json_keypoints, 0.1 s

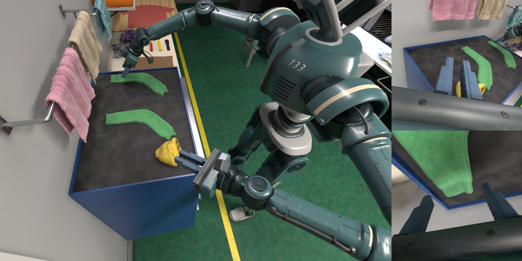R 685 -428 1016, 58 -2 -82, 4 100 0, 77. L 476 218 1172, 73 -66 -17, -67 -74 1, 13. Base. Camera 506 489 1639, -14 -60 -79, -98 18 4
{"right": {"points": [615.7, -425.5, 1113.6, 683.1, -476.1, 1015.4, 686.8, -379.3, 1015.9]}, "left": {"points": [387.9, 297.1, 1192.1, 464.9, 205.9, 1172.0, 486.7, 230.1, 1171.7]}, "base": [0.0, 0.0, 0.000]}

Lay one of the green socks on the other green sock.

{"right": {"points": [619.4, -425.4, 1097.4, 687.1, -476.1, 999.4, 690.8, -379.3, 999.8]}, "left": {"points": [388.0, 297.3, 1192.0, 465.1, 206.0, 1171.9, 486.8, 230.3, 1171.6]}, "base": [-0.1, -0.2, 0.000]}
